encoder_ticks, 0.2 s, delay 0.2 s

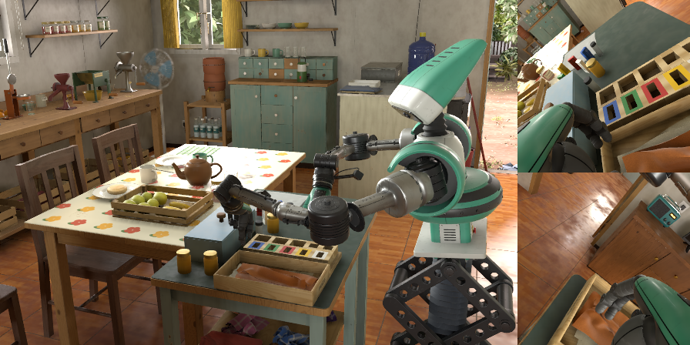R joints 87 15 -84 108 81 -60 -1, 333 163 944, 1 -1 -100, -5 100 -1, 41, tips 15 18 124, 24 75 126, 6 75 126, -10 40 66, -22 39 59. L joints 80 53 -70 78 112 -73 -60, 555 229 930, -1 -2 -100, -19 98 -2, 35, tips 15 -22 124, 24 -73 125, 7 -73 125, -10 -40 66, -21 -39 59. Torso joints 241. Base. Camera -79 1595 1594, 38 -88 -29, -92 -39 -2
3038,2214,1092,3272,2974,1370,2037,41,15,18,124,24,75,126,6,75,126,-10,40,66,-22,39,59,2957,2656,1250,2939,3319,1215,1361,35,15,-22,124,24,-73,125,7,-73,125,-10,-40,66,-21,-39,59,241,0,0,2048

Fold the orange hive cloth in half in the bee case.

3036,2214,1091,3271,2973,1372,2036,41,15,18,124,24,75,126,6,74,125,-10,40,66,-21,40,58,2924,2654,1243,2942,3369,1251,1301,24,15,-28,124,24,-65,125,7,-65,125,-10,-40,67,-21,-40,60,241,0,0,2048
